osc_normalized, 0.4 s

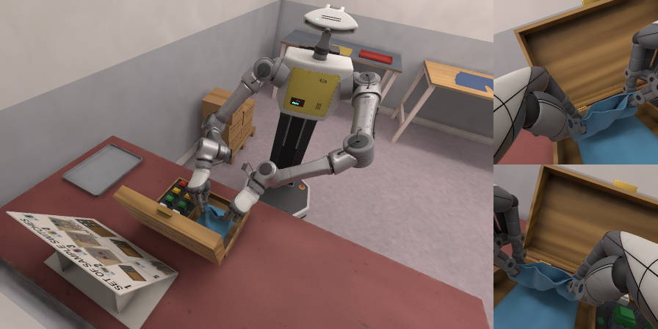R 716 -316 97, 37 28 -89, 93 -20 32, 0, tips 19 53 132, 16 66 138, 7 48 68, -11 46 60. L 735 -221 98, 23 -40 -89, -93 18 -32, 0, tips 17 -45 135, 18 -59 136, 7 -49 68, -11 -47 60. Base. Camera 1169 -109 847, -69 -10 -71, -23 97 10

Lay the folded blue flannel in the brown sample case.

[-0.186, 0.016, -0.282, 0.029, 0.182, 0.006, 1.00, 0.000, 0.000, 0.000, 0.004, -0.006, -0.001, 0.000, 0.000, 0.000, 0.000, 0.000, 0.000, -0.187, 0.018, -0.278, 0.032, 0.200, -0.007, 1.00, 0.000, 0.000, 0.000, 0.000, 0.000, 0.000, 0.000, 0.000, 0.000, 0.000, 0.000, 0.000, 0.000, 0.000, 0.000]
